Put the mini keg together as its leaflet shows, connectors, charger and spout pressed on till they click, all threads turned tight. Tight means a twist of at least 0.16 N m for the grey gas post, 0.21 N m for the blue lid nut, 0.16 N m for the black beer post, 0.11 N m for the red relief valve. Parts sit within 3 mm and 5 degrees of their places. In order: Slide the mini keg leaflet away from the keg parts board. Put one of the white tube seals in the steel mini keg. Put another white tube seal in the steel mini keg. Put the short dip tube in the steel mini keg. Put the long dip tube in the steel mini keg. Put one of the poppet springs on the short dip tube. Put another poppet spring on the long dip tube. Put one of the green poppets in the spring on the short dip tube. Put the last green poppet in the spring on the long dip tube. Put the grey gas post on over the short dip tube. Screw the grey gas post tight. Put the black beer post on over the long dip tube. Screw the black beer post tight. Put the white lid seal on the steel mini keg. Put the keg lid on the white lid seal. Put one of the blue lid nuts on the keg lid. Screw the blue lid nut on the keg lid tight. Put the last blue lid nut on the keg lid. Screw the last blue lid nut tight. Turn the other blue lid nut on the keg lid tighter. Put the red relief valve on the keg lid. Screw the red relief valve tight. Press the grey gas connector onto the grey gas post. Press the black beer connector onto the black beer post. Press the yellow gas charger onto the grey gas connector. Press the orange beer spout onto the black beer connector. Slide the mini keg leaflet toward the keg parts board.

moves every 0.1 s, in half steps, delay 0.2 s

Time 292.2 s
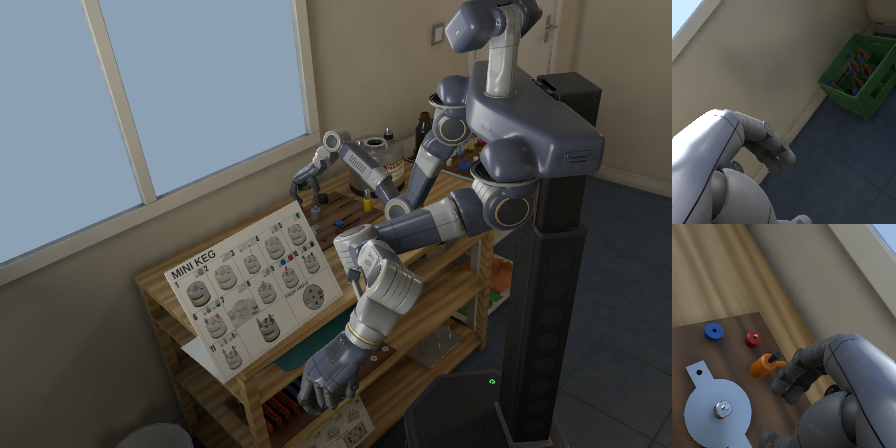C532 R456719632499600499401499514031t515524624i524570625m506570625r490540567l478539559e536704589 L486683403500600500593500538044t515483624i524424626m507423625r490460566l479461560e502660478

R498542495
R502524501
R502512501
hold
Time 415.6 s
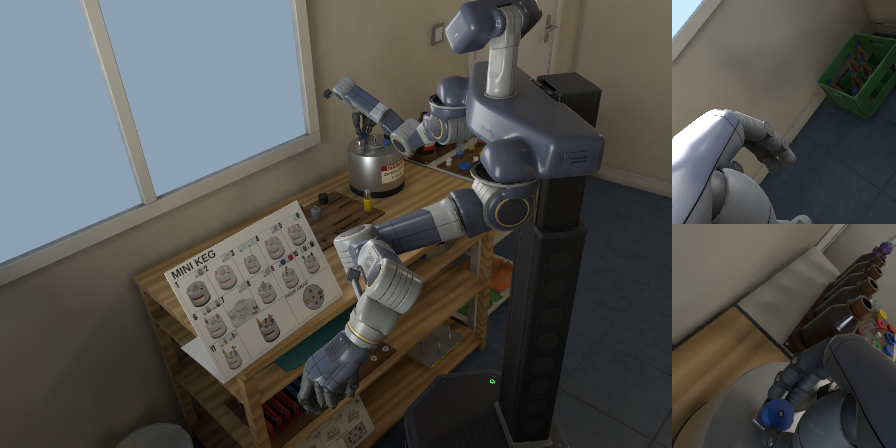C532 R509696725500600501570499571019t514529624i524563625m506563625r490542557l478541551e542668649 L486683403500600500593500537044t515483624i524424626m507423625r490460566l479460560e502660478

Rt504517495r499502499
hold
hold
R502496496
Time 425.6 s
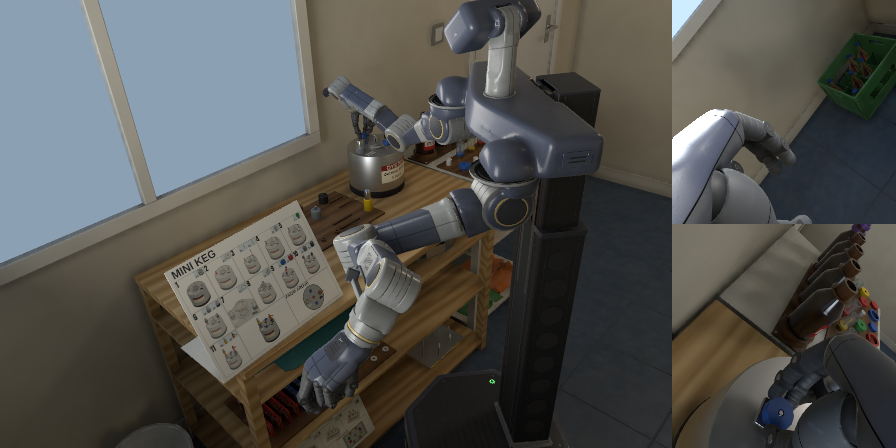C532 R509696725500600500571500571020t515530624i524564625m506565625r490542556l478541551e540667649 L486683403500600500593500537044t515483624i524424626m507423625r490460566l479460560e502660478

R503496497
hold
hold
hold
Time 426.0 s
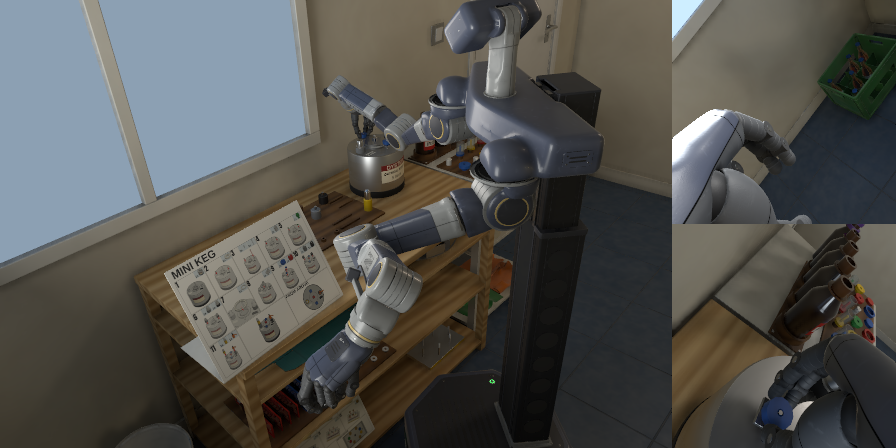C532 R509696724500600500571500570020t516530624i524564625m506565625r490542556l478542551e540667649 L486682403500600500593500538044t515483624i524424626m507423625r490460566l479461560e502660478

hold
R502496496500498500500t501509498i499495499m500496499
R502496496500496500500t500501500i500499500m500499500
R503498497499492502500t500498500i500501500m500501500
R503498497499482502500t500497500i500503500m500503500
R503498497500448500500t500496500i500504500m500504500
R501498498500410500500t500496500i500505500m500505500r500499502l500499501
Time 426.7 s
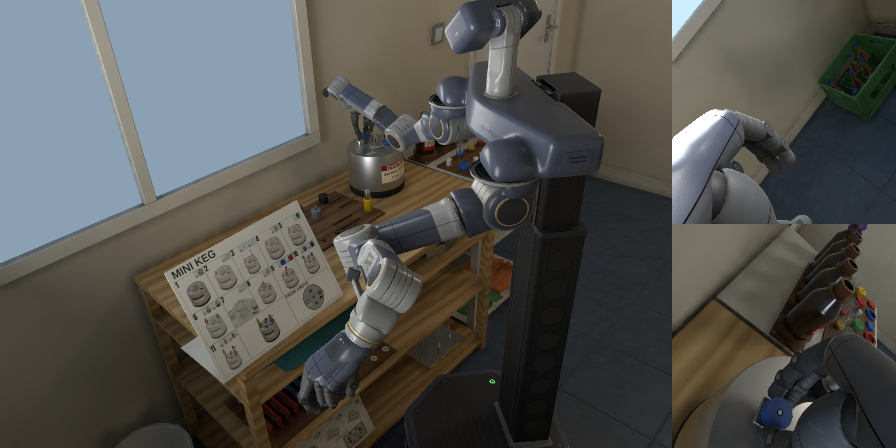C532 R509696724500600500568500573023t516528625i525566626m506566625r490542556l478542551e542669648 L486682403500600500593500538044t515483624i524424626m507423625r490460566l479461560e502660478

R503498499499394502500r500498506l501497503
R503498497501390503500t499498500i499502500m500501500r500499505l500499504e570540490
R503498497501390503500l501499503
R501498498499390502500r500500502l500501504
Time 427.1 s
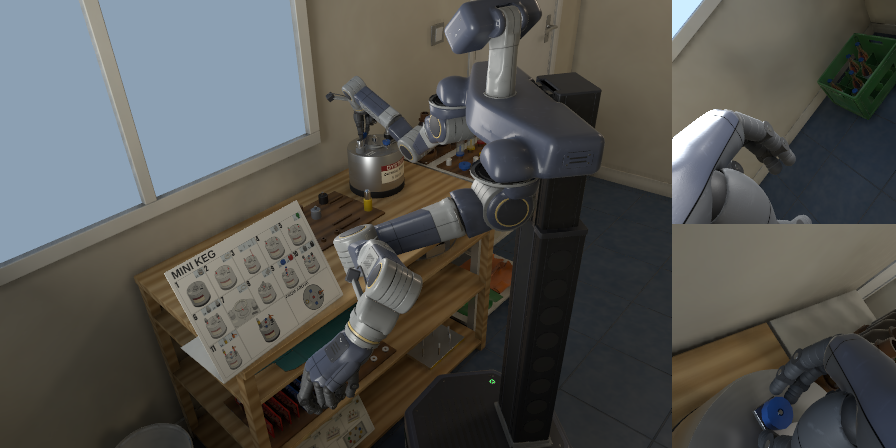C532 R509696724500600499498501600033t516524624i524571626m506571625r490541560l478540554e556680646 L486682403500600500593500538044t515483624i524424626m507423625r490460566l479461560e502660478

R500498500499390502500r500500502l501499504
R502496501501390503500r500500502l501499504
R503496499501394503500r500500502
R503496499501400503500r500500502
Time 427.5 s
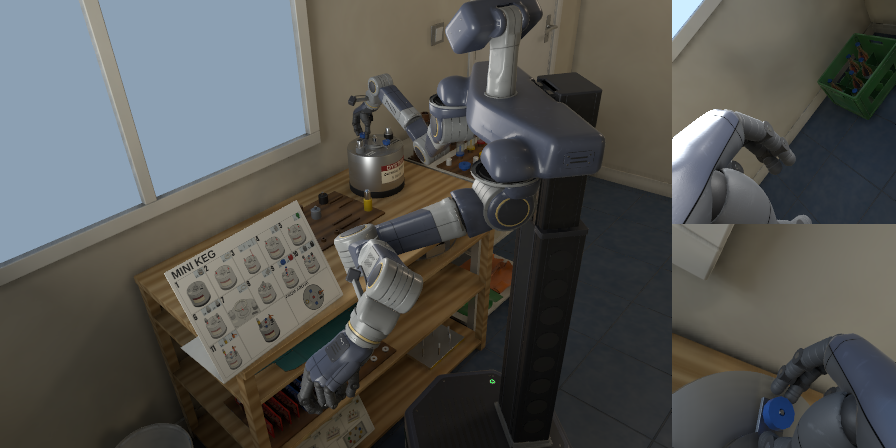C532 R509697724501600499432501574033t515523624i524571626m506571625r490541563l478540558e563678648 L486682403500600500593500538044t515483624i524424626m507423625r490460566l479460560e502660478

R501496498500432504500r500500502
hold
R502496496500496500500
hold
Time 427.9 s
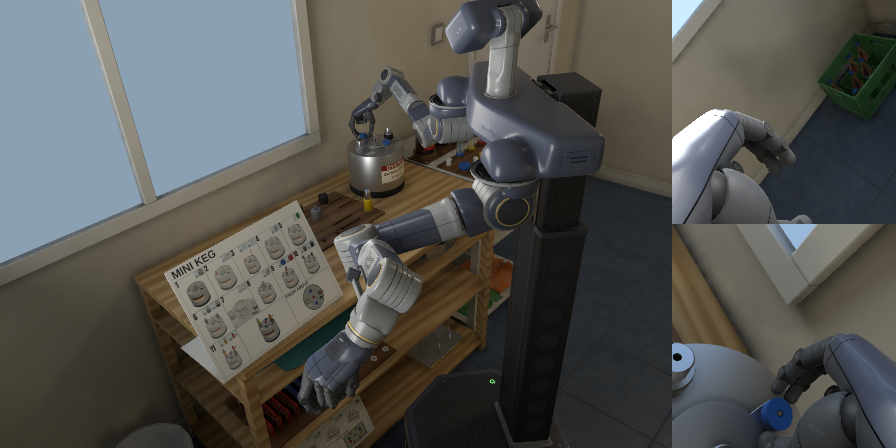C532 R509696724500600500403500522033t515523624i524571626m506570625r490541565l479539560e562667654 L486682403500600500593500538044t515483624i524424626m507423625r490460566l479461560e502660478

Rt500503500i500496500m500497500
R503500499500502500500t500505500i500493500m500495500
R503500499500504500500t500505500m500494500
R501498498500504500500t500505500i500493500m500494500
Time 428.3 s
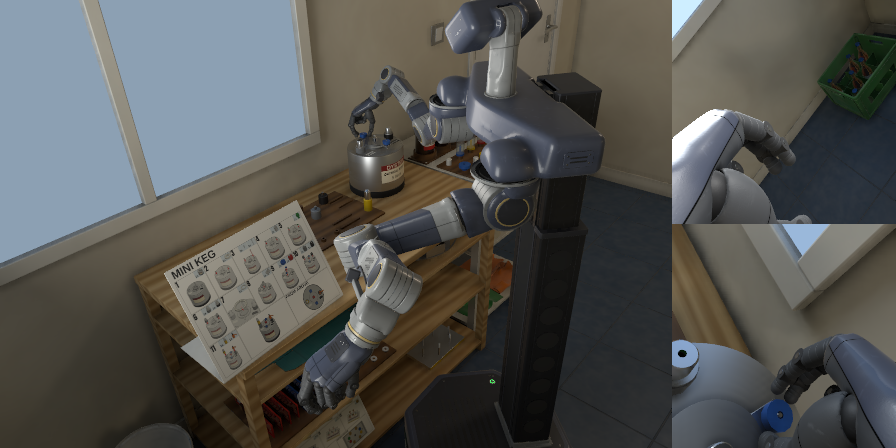C532 R509696724500600500403500522030t515525625i524569626m506569626r490541565l479539560e562667654 L486683403500600500593500538044t515483624i524424626m507423625r490460566l479461560e502660478

R501498498500504500500t500499500i500493500m500494500
R501498498500504500500t500502499i500497499m500498499
R503498497500506500500t501510497i499496498m500497498r500500499l500500499
Rt502518495i499494497m499495497r500500497l500500497
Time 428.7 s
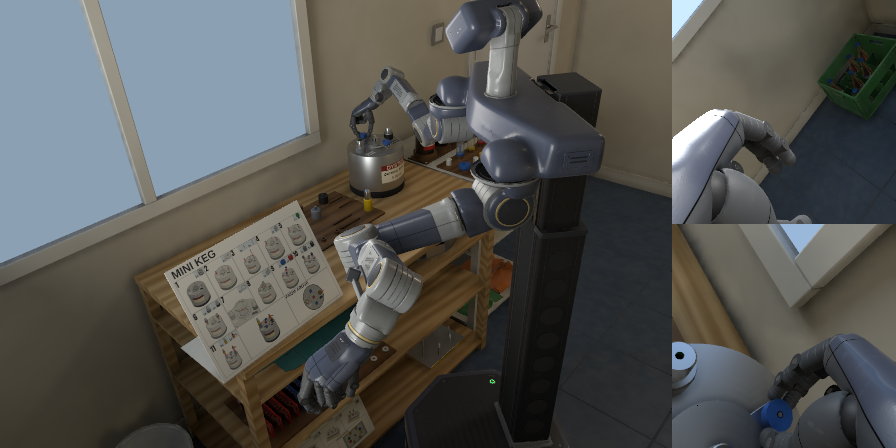C532 R508696724500600500403500526023t515525625i524562626m507563626r490541565l479539560e562668654 L486682403500600500593500538044t515483624i524424626m507423625r490460566l479460560e502660478

R503498499500506500500t502520494i499492497m499492496l501500497
R503498499500532500500t502518495r500500497
R503498499500562500500m500492497r500500497l501501497e515546476
R503496499500578500500t502516496m500493498
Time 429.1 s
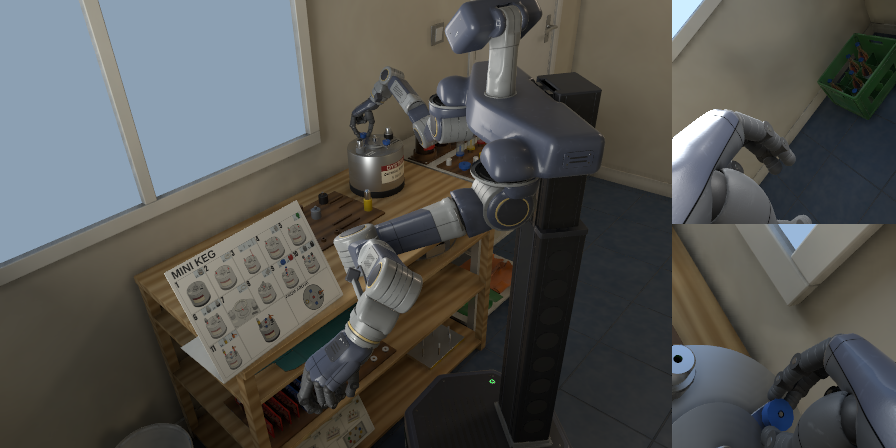C532 R509696724500600499405500532020t515528624i524562625m506563625r490541563l479539557e563671652 L486682403500600500593500538044t515483624i524424626m507423625r490460566l479460560e502660478

R503496499500580500500t502517495m500492497r500500497l500500498
R503498499502582501500r500501497l500500498
R503498499500580500500l500500498
R503496499500554500500r500501498l500501498
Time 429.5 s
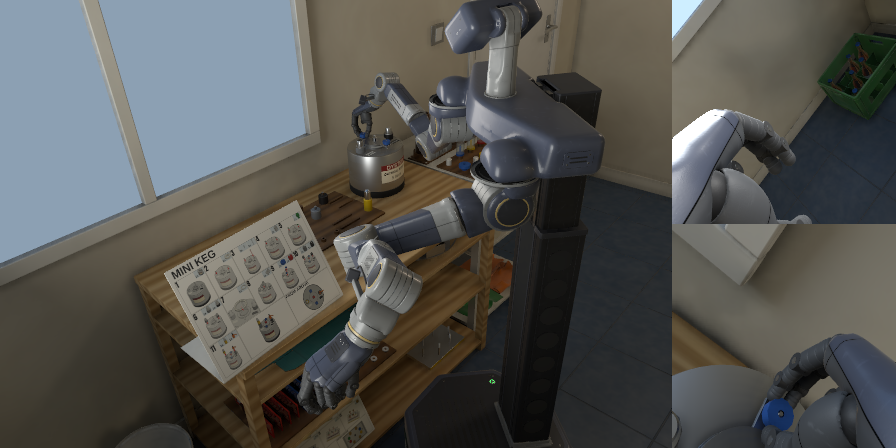C532 R509696724500600500444500583020t515529624i524562625m506564625r490541559l479539554e563680647 L486682403500600500593500538044t515483624i524424626m507423625r490460566l479461560e502660478

R503496499500522500500t502512497i498494498m500493497r500501498
Rl500501499
Rr500501499l500501499
Rt502510498i499495499m499495498
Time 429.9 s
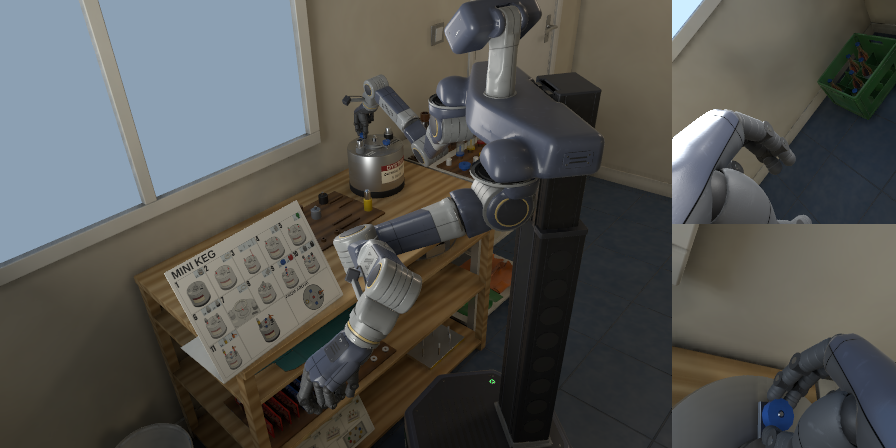C532 R509696724500600500466500594020t514528624i524562625m507564625r490542557l478540552e561681646 L486683403500600500593500537044t515483624i524424626m507423625r490460566l479461560e502660478

R503496497500498500500t501504499i500498499m500498499
R503498497500496500500t500499500i500501500m500501500r500499500l500499501
R503498497500494500500t500498500i500502500m500502500
R503498497500490500500t500497500i500503500m500503500
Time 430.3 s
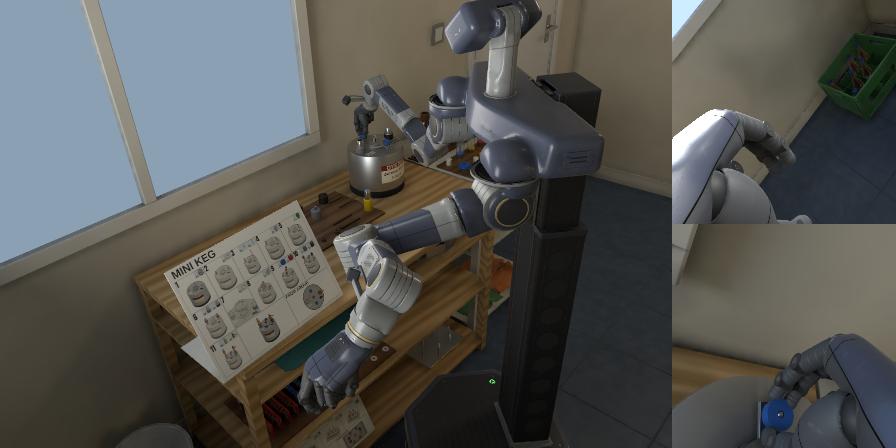C532 R509696724500600500464500593022t515527624i524563625m507565625r490542556l478541551e561681646 L486682403500600500593500538044t515483624i524424626m507423625r490460566l479461560e502660478

R503498499500466500500t500496500i500503500m500504500
R501498498500436500500i500506500m500504500r500499502l501500502
R503498499500422500500r500499506
R503498499501418503500r500500505l501499505e515464525
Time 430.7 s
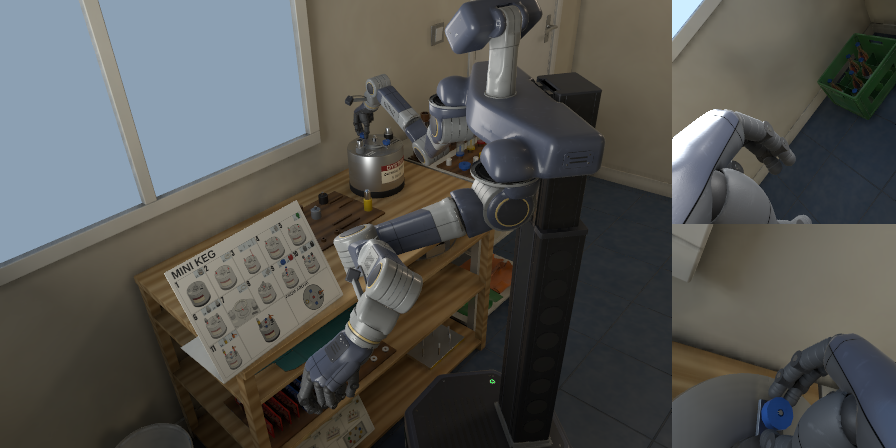C532 R509696724501600499441501581030t515523624i524568625m507569625r490541557l478540552e563680647 L486683403500600500593500537044t515483624i524424626m507423625r490460566l479461560e502660478

R502498496499416502500r500500503l500499503
R503496497500418500500r500500502
R499496497501444503500r500500502l500500502
hold
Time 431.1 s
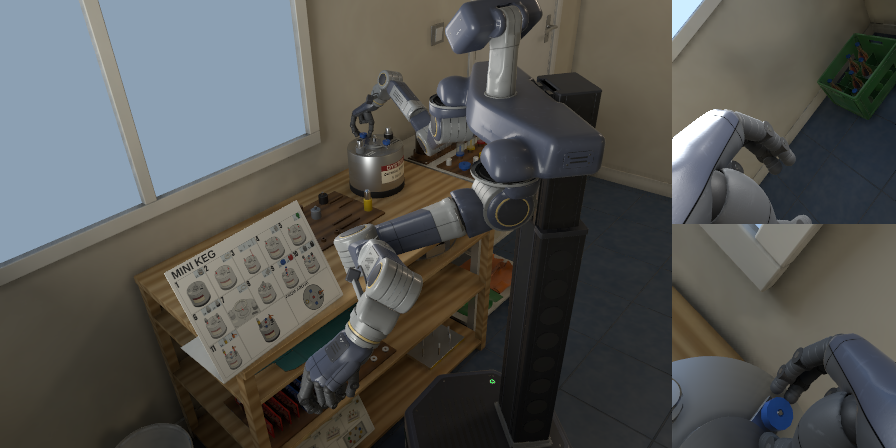C532 R509696724501600499408501538033t515523624i524571626m507570625r490541562l478539556e563669653 L486682403500600500593500538044t515483624i524424626m507423625r490460566l479460560e502660478

R503498497r500500502
Rr500500502l500500502
hold
Rr500500501
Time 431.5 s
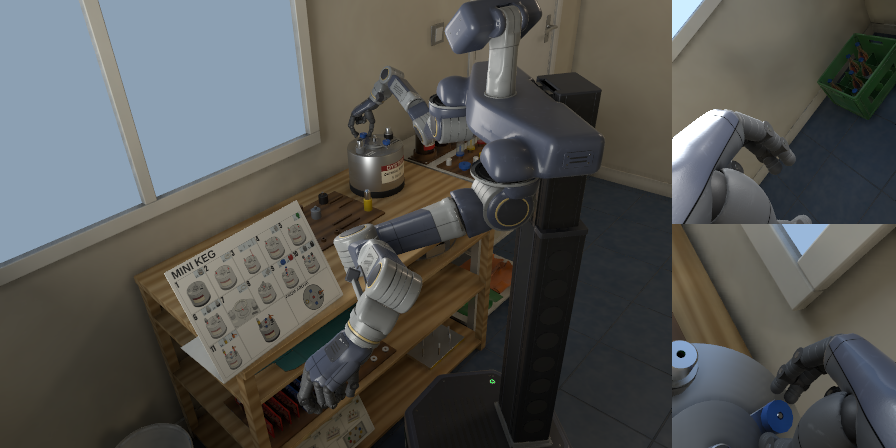C532 R509696724500600500403500522033t515523624i524571626m507571625r490540565l478539558e563667654 L486683403500600500593500537044t515483624i524424626m507423625r490460566l479460560e502660478

Rl501500500
R504500500
hold
R503498499
hold
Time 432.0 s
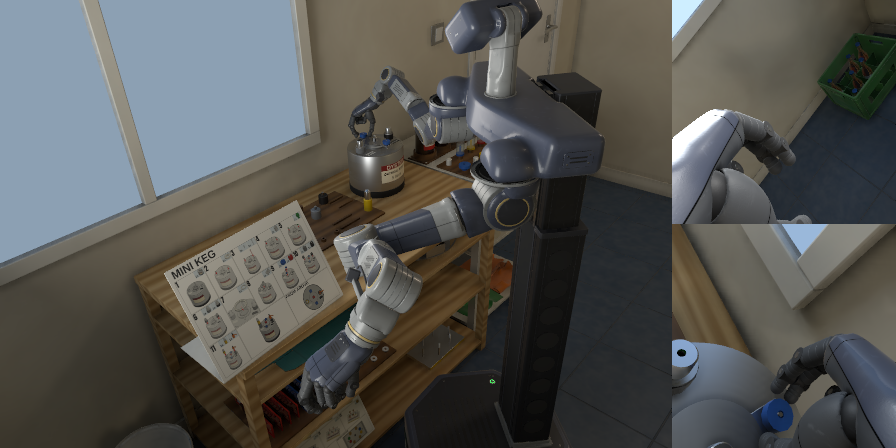C532 R509697724500600500403500523033t515523624i524571626m507571625r490540566l479539559e563667654 L486682403500600500593500538044t515483624i524424626m507423625r490460566l479461560e502660478

hold
Rt500505500i500494500m500495500
R503498499500502500500
R503498499500504500500i500494500m500495500
R501498498500506500500t500504500i500494500m500495500
R501498498500506500500t500504500i500494500m500495500
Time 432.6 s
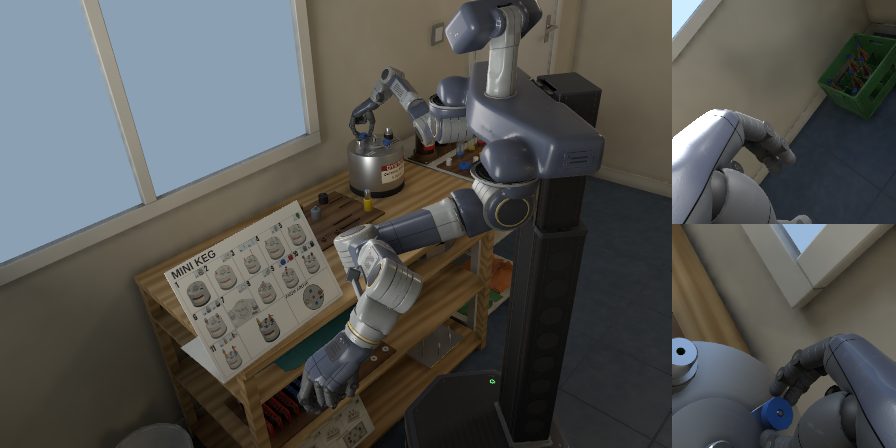C532 R509696725500600500403500524024t515527624i524565626m507566625r490540566l479539559e563667654 L486682403500600500593500538044t515483624i524424626m507423625r490460566l479460560e502660478

R503498497500504500500t500499500i499499500m500494500
R503498497501504498500t502512497i498494498m499495498r500500499l500500499
R503498497501510498500t503524492i498488496m499490495r500500497l500500497
R503498497500536500500t504533487i498483494m499486492
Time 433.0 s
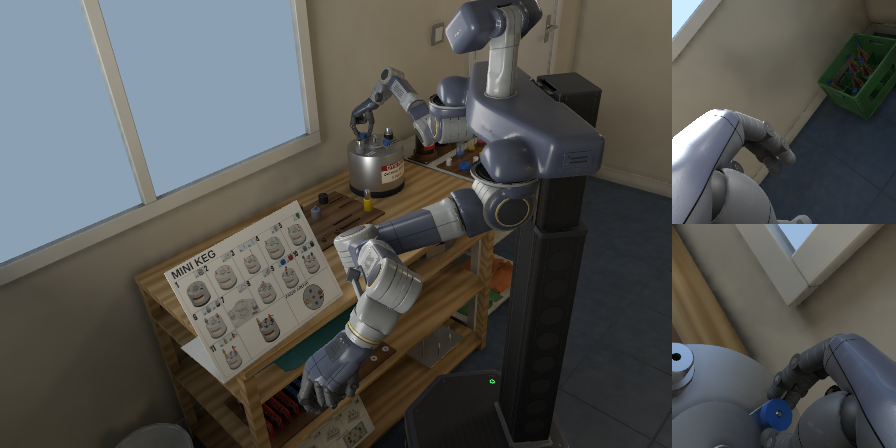C532 R509696725500600500404500527022t514526625i524564626m507563626r490540566l479539559e563668654 L486682403500600500593500538044t515483624i524424626m507423625r490460566l479461560e502660478

R503498497500564500500r500500497l501500497
R503498499502576501500t506532487i497483493m499484492r500500497l501501498
R501496498502572501500m499484493l501501498
R501496498500546500500r499500497l500500498
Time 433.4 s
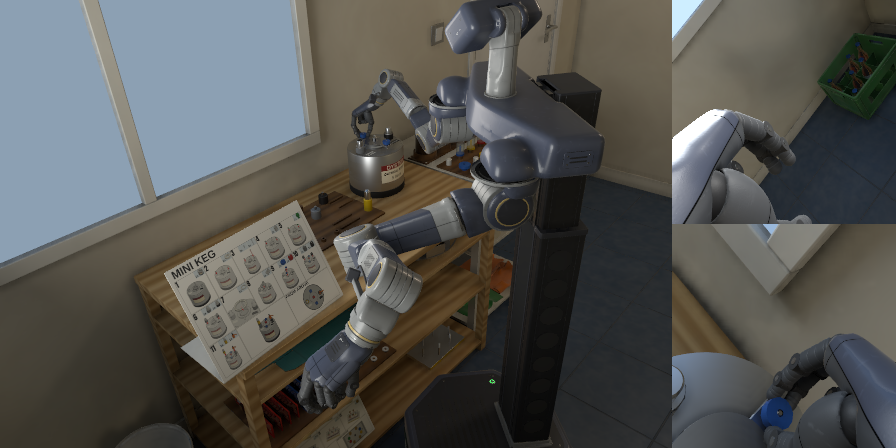C532 R509697725500600500423500563018t512530624i525562626m506563625r491540562l479540556e565677649 L486682403500600500593500538044t515483624i524424626m507423625r490460566l479461560e502660478

hold
Rt508532487r500501497l500500498
hold
hold
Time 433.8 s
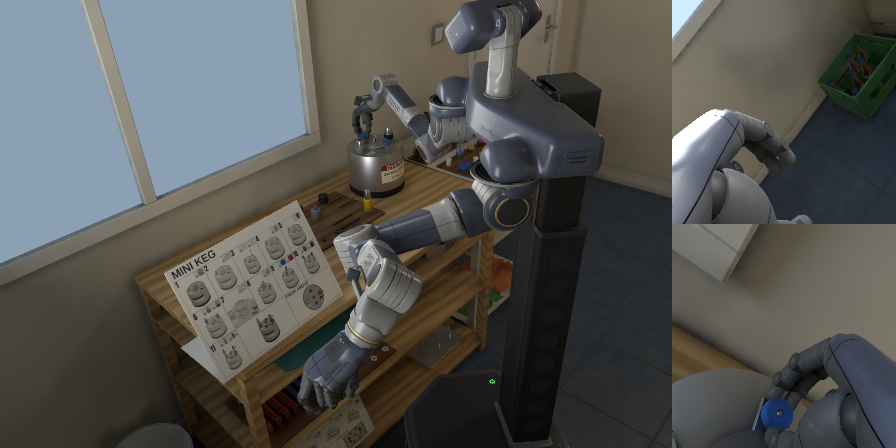C532 R509697725500600500437500578018t512529624i525561625m506562625r490540559l479540554e564680647 L486682403500600500593500538044t515483624i524424626m507423625r490460566l479461560e502660478

Rt508532487i496483494r499501499l500501499
hold
R502494496
Rt509532487r500501499l500501499
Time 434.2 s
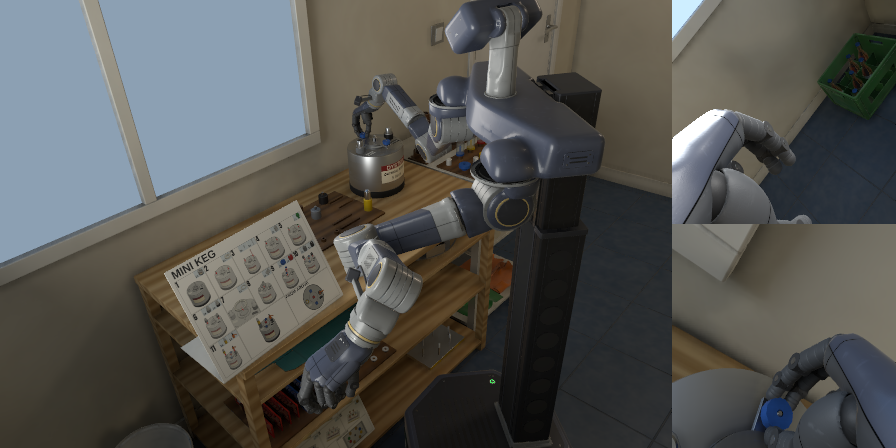C532 R509697725500600500437500577018t513529624i525562626m506562625r490542557l479541552e564679647 L486682403500600500593500538044t515483624i524424626m507423625r490460566l479460560e502660478

hold
hold
R502494496500530500500
R502496496500558500500e490508493
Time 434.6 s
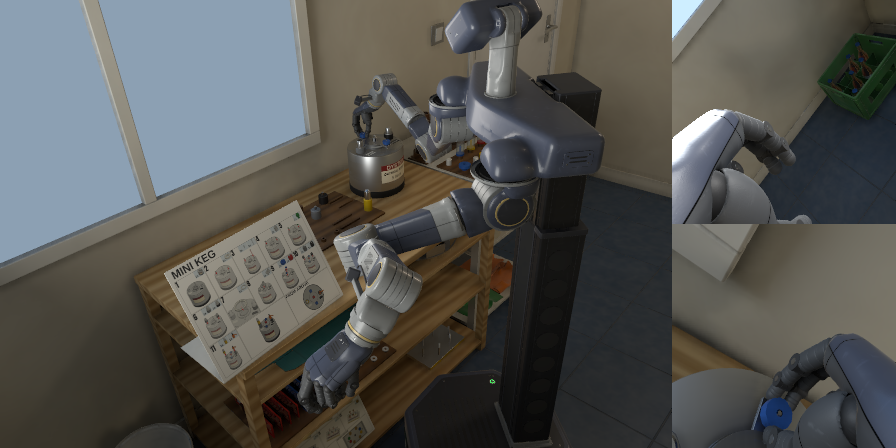C532 R509696725500600500437500577018t514529624i525562626m506562625r490542556l478542551e564679647 L486682403500600500593500537044t515483624i524424626m507423625r490460566l479461560e502660478

R500496496500566500500
R500494496500566500500
R501494498502556501500
R501494498502544501500
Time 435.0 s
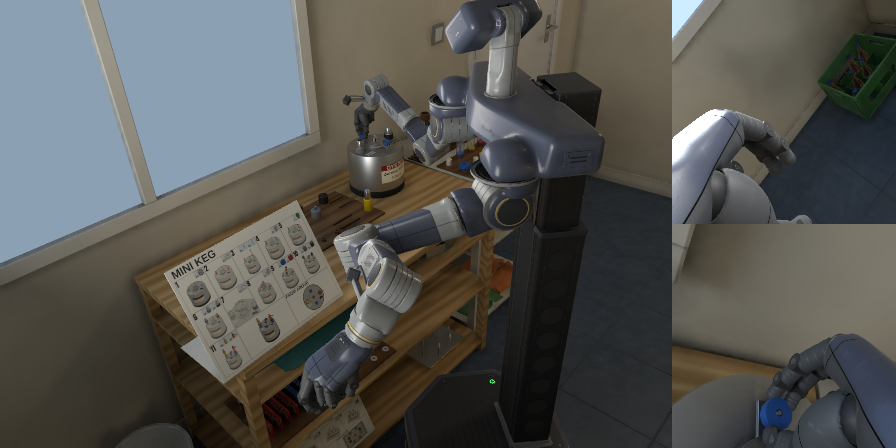C532 R509696725500600500482500598018t513529624i525562626m506562625r490542556l478542551e560681646 L486682403500600500593500538044t515483624i524424626m507423625r490460566l479461560e502660478

R502494496501538498500
R501494498501538498500
R501494498500538500500t509532487i496482493
R502494496500538500500
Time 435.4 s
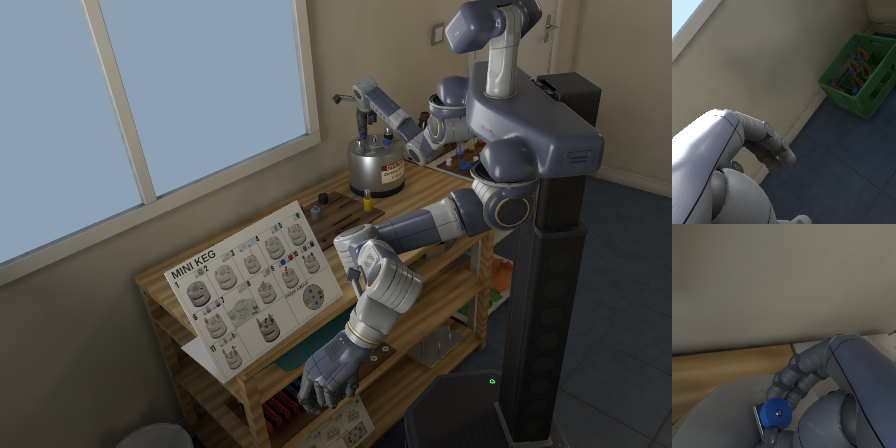C532 R509696725500600500508500600018t513529624i525562626m506562625r490542556l478542551e556680646 L486682403500600500593500538044t515483624i524424626m507423625r490460566l479460560e502660478

R501494498500538500500
R501494498500536500500
R502494496500522500500
Rt511532486
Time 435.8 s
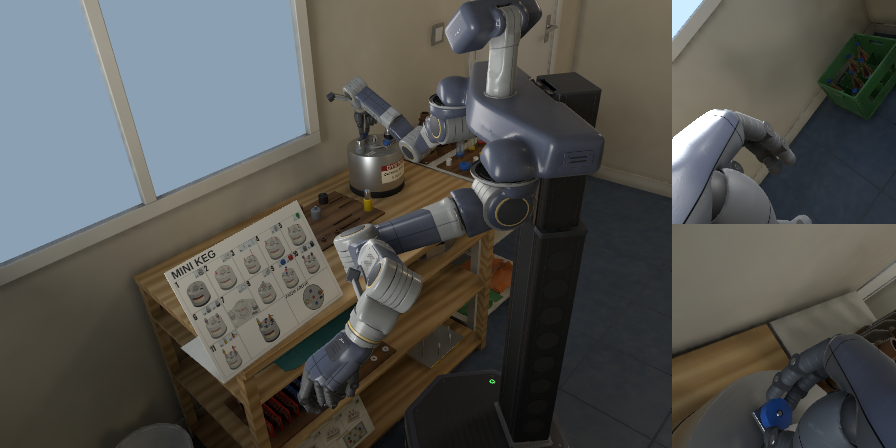C532 R509696725500600500535500594018t512529624i525561626m506562625r490542556l478542551e550676647 L486682403500600500593500538044t515483624i524424626m507423625r490460566l479461560e502660478

hold
hold
R501494498500516500500t512532486i495482492m499484492
R501494498500532500500
R502494496500536500500
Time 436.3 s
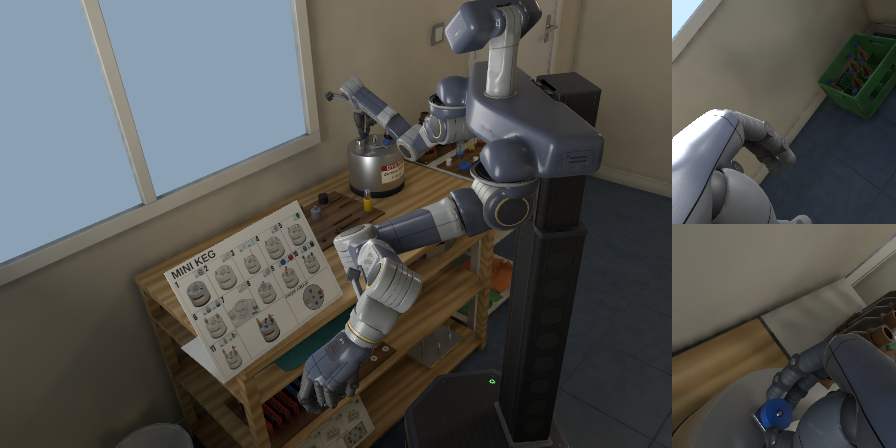C532 R509696725500600500541500591018t512529624i525562626m506562626r490542556l478542551e548675647 L486682403500600500593500538044t515483624i524424626m507423625r490460566l479461560e502660478

R502494496500536500500
R502494496500536500500
R502494496500534500500
R502494496500522500500
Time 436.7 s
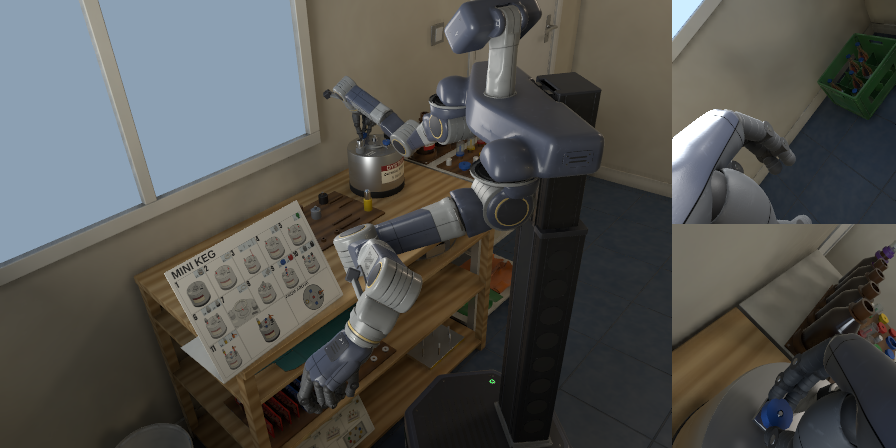C532 R509696725500600500561500579018t512529624i523562625m506562625r490542556l478542551e542670648 L486682403500600500593500538044t515483624i524424626m507423625r490460566l479461560e502660478

Rt513533486i498482493
hold
hold
R502494496500500500500t507517495i498491497m499491496
